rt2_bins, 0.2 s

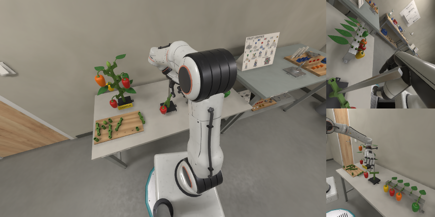R 531 -13 254, -21 -2 -98, -17 -98 6, 31, tips 21 30 176, 22 103 178, 9 62 102, -14 58 92, -31 57 83. Base. Camera 14 150 801, 60 -6 -80, -9 -100 0

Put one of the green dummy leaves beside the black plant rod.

0 144 88 131 129 138 142 196 128 128 128 128 128 128 128 128 129 128 127 129 128 128 128 128 128 128
